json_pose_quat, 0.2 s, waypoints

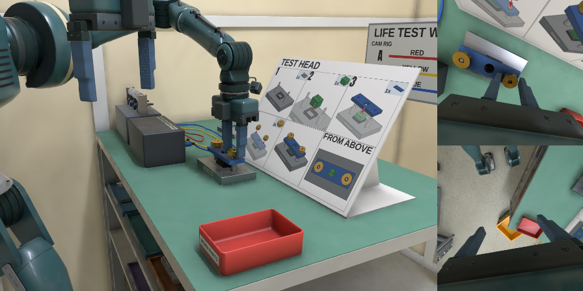R 415 42 1109, 0 0 -100, 0 100 0, 110. L 428 388 922, 0 0 -100, 91 -43 0, 36. Base. Camera 776 -362 1178, -44 85 -29, 89 46 -1
{"right": {"position": [0.415, 0.042, 1.109], "rotation": [0.001, 0.001, 1.000, 0.000], "gripper": 0.110}, "left": {"position": [0.428, 0.388, 0.922], "rotation": [0.001, -0.844, -0.536, 0.000], "gripper": 0.036}, "base": [0.000, 0.000, 0.000]}

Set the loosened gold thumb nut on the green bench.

{"left": {"rotation": [0.001, -0.954, -0.299, 0.000]}}
